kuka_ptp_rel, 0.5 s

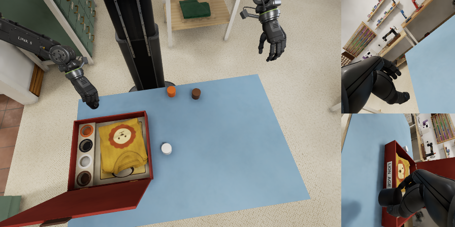R joints 0 61 -68 121 -27 -43 42, 290 -202 896, 32 -27 -91, 64 76 0, 23, tips 13 14 104, 12 62 105, 5 38 52, -8 35 47, -18 35 43. L joints 62 112 -130 115 -70 -31 154, 237 509 1003, 25 6 -97, -95 -19 -26, 40, tips 12 -13 104, 18 -66 105, 3 -66 105, -10 -66 102, -23 -68 92. Torso joints 928. Base. Camera 666 118 1529, -40 1 -91, 11 99 -4

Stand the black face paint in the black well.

R: PTP_REL {A1 1.58, A2 0.61, A3 -1.82, A4 0.85, A5 0.00, A6 -0.95, A7 0.80}
R: GRIP(7.9)
L: PTP_REL {A1 -0.04, A2 0.12, A3 0.12, A4 0.09, A5 0.02, A6 0.11, A7 -0.05}
L: GRIP(40.1)
